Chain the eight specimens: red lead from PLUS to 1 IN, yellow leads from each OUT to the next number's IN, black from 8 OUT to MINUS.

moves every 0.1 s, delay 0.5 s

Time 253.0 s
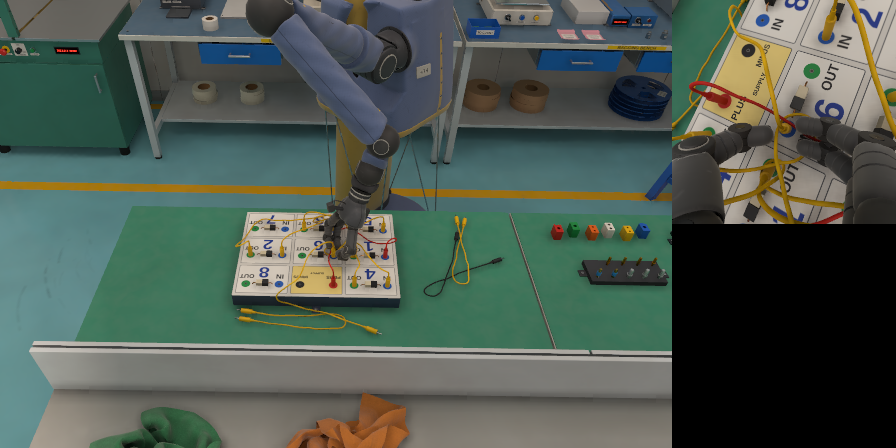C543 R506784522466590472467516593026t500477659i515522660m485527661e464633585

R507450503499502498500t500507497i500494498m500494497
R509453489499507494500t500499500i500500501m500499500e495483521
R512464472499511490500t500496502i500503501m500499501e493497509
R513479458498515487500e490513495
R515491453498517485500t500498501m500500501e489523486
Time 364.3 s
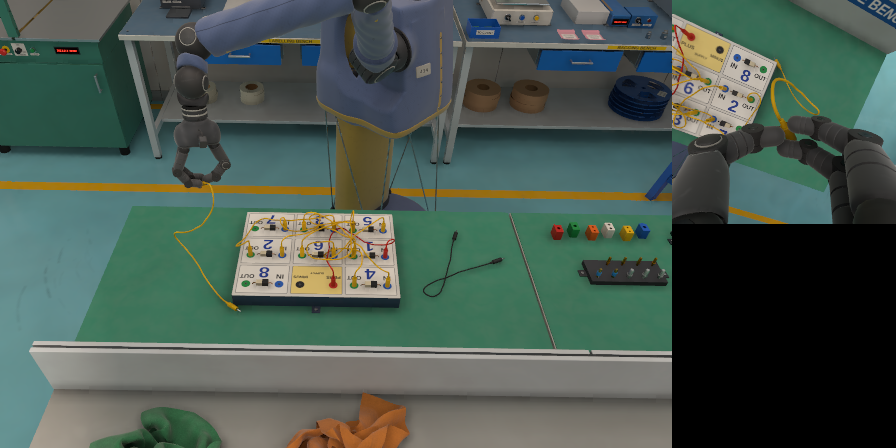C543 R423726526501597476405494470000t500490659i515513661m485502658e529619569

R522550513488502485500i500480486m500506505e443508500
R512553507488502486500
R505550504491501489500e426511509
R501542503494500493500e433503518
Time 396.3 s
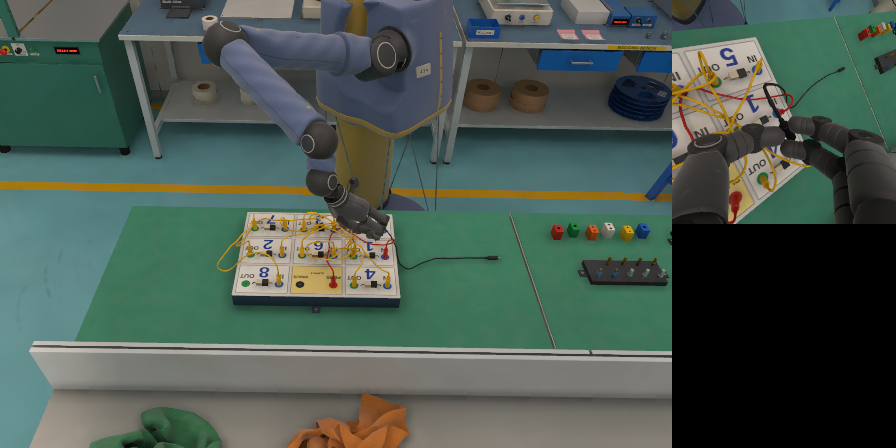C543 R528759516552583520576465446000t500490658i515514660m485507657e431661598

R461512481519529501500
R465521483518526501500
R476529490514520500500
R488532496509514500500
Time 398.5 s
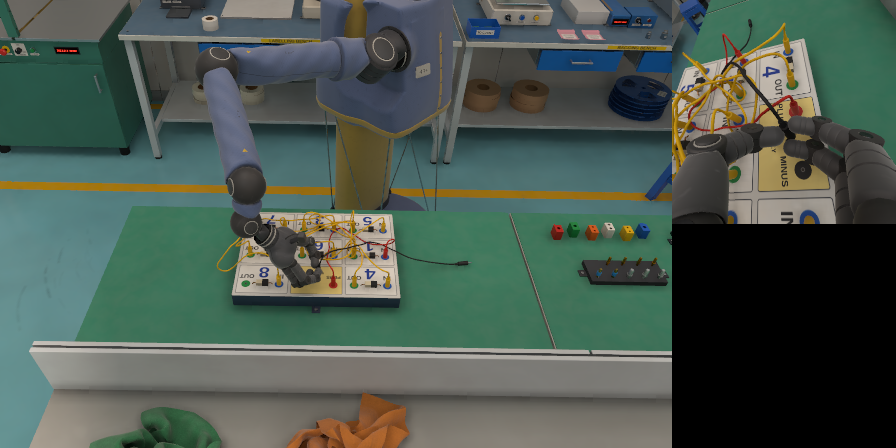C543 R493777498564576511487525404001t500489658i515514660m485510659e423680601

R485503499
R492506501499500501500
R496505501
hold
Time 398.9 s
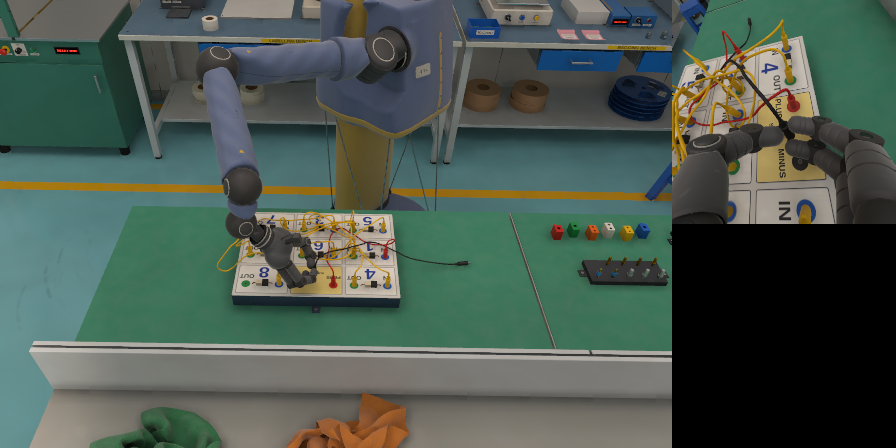C543 R489777498564576511487525404002t500488658i515514660m485512659e423680601

hold
hold
hold
R500501502
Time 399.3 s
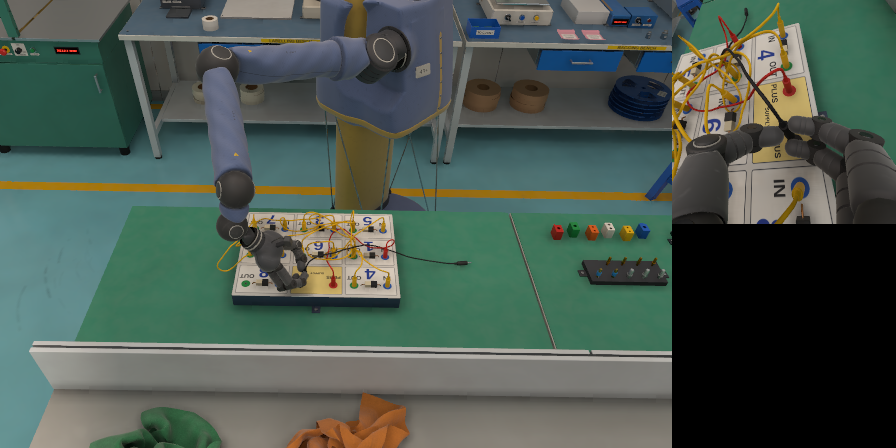C543 R484779497563577510487524404002t500488658i515514660m485512659e424679600

R500504501
R499504501
R499503501
R499501501
R498499501
R497499500t500505496i500491494
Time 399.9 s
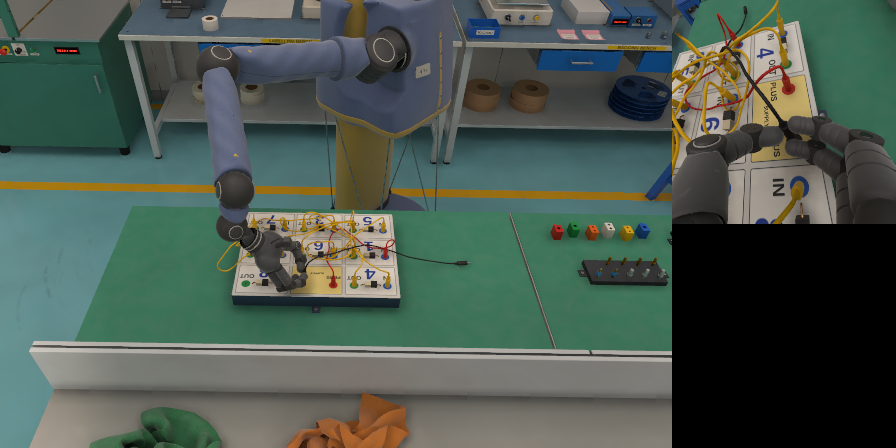C543 R483780497563577510487524404002t500488658i515514660m485512659e424679600

R495499499t500506496i500490494m500501501
R494499499m500499500
R495499500m500496496
R497499501
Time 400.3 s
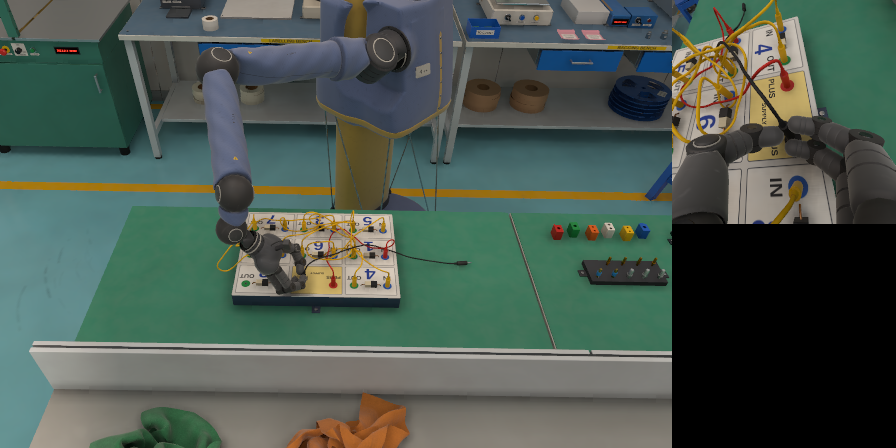C543 R483782497563577510487524404002t500488658i515514660m485512659e424679600

R498499501
hold
hold
hold
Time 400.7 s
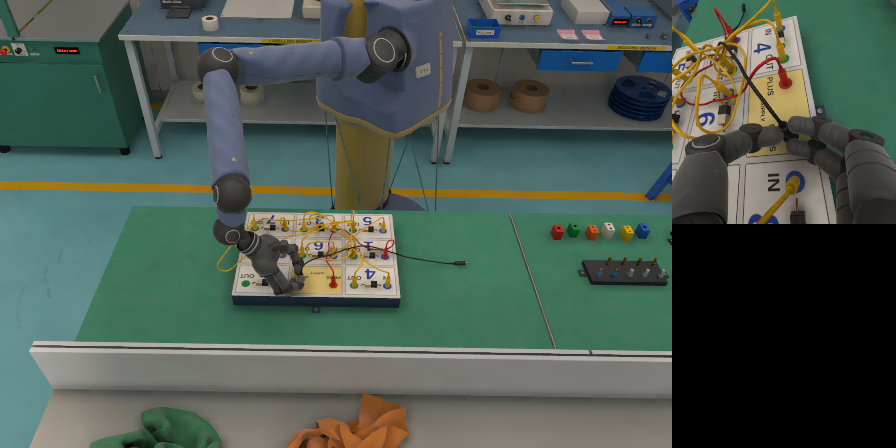C543 R481782496563577510487524404003t500487658i515513660m485513661e424679599

R500499501500500502500t500509495i500488493m500498500
R500500501500500504500t500515491i500483490m500493497
R500501502499500505500t500519487i500480487m500490495
R499502502499500505500
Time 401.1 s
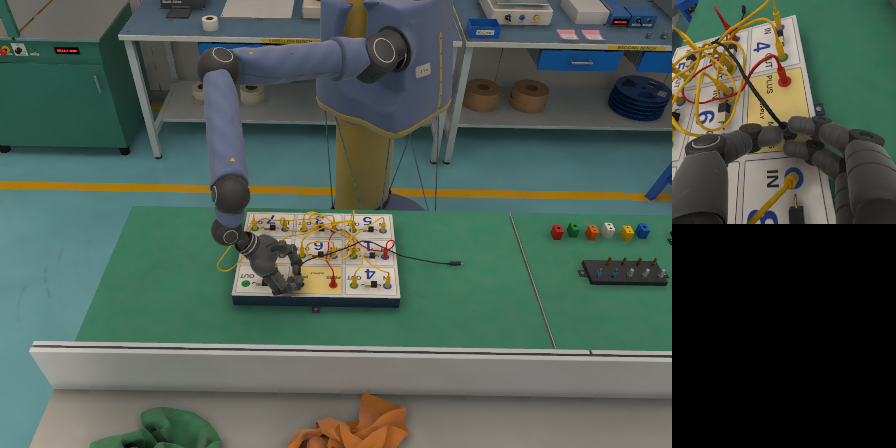C543 R480782496563577510487524404002t500487658i515514660m485510657e424679599

R499505501499500505500t500519486i500478486m500495497
R500507501500500504500
R501507502500500503500
R501508502
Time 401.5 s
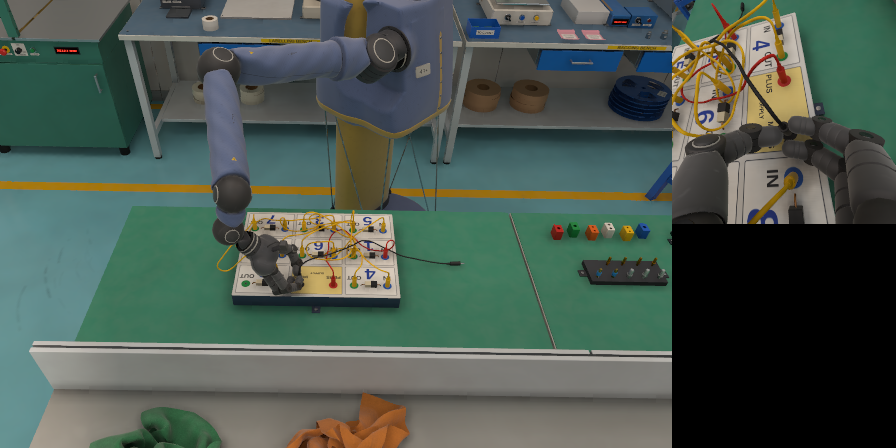C543 R480782496561579511486524404001t500487659i515514660m485507657e425679598

R500509502
R500510502t500519487i500480490
hold
hold
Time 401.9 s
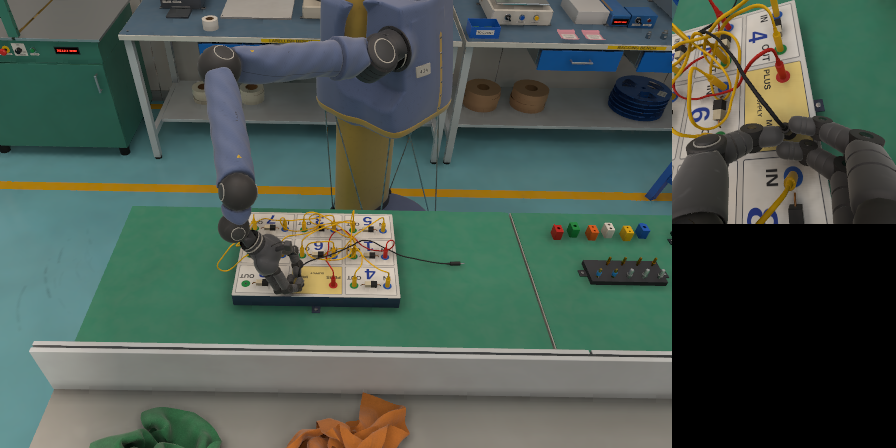C543 R481783496556582510485521403000t500489658i515514660m485502654e425678598

hold
R500501501t500514491i500485493m500498499
R500498502t500505497i500494498m500499499
R500497502t500499500i500501500m500501500
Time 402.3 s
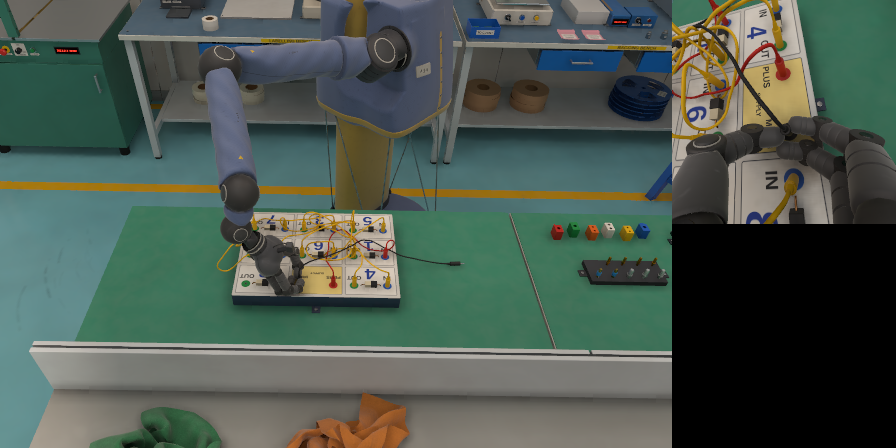C543 R481785496555583510485521403000t500489657i515514659m485502654e425678598

R500496502t500498500i500502500m500502500
R500496502t500496500i500503500m500504500
Rt500496499i500503499m500505500
Rt500490500i500508499m500513503
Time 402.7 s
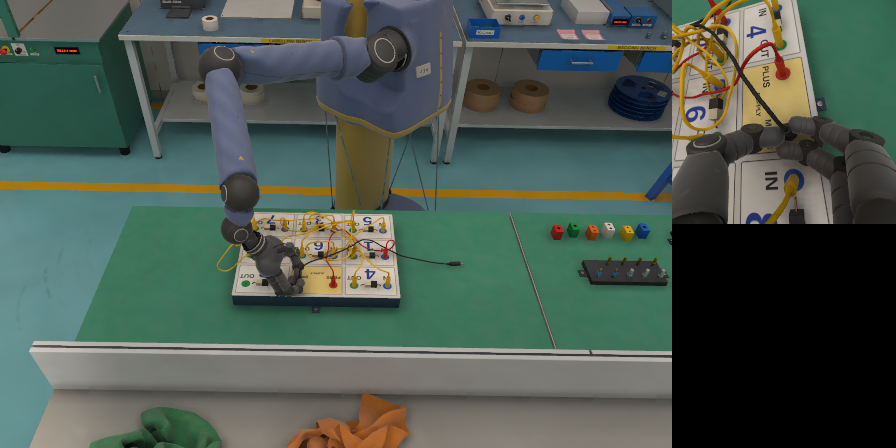C543 R481785496555583510485521403000t500489657i515514660m485502654e425678598

Rt500492501i500507500m500514505
Ri500503500m500512505
Ri500499500
R499497501m500504502
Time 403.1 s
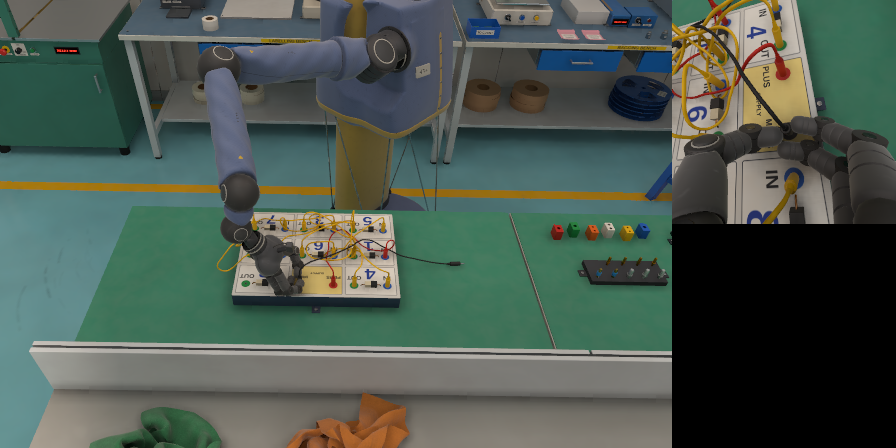C543 R481785496555583510485521403001t500487658i515517660m485504654e425678598

R495489500
R490478500e505491497
R489460500499499500500e506481500
R495447502497496500500e507475502
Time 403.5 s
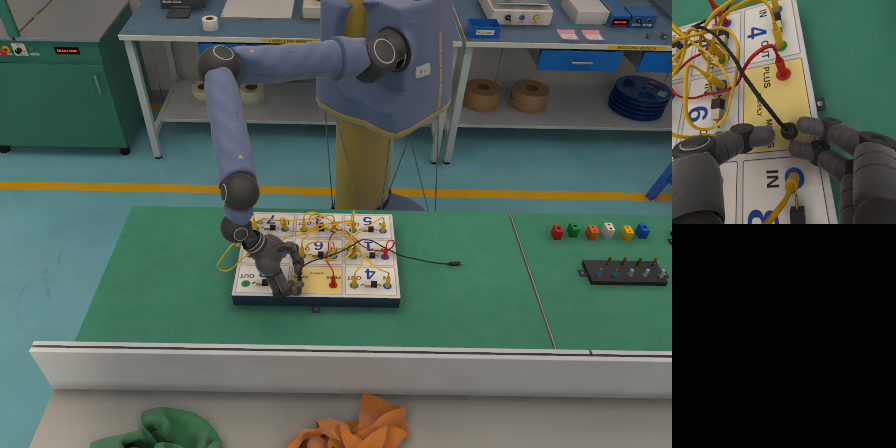C543 R481784496555583510485521403020t500478658i515523660m485518658e425678598

R515451506492488499500
R536464510487481499500
R548479512484476499500
R551490514483474498500
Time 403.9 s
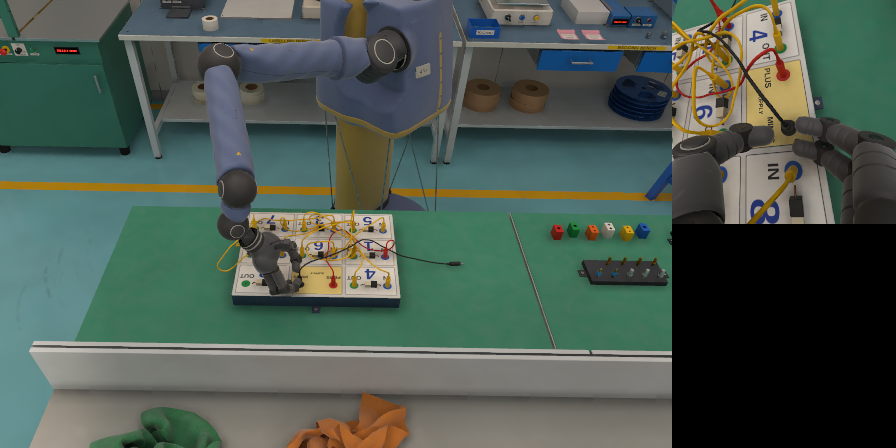C543 R478780496555583510485521403022t500477658i515522659m485521660e425675599

R552497514482472498500
R550498513481470498500
R550498513480469498500
R549498513479469498500
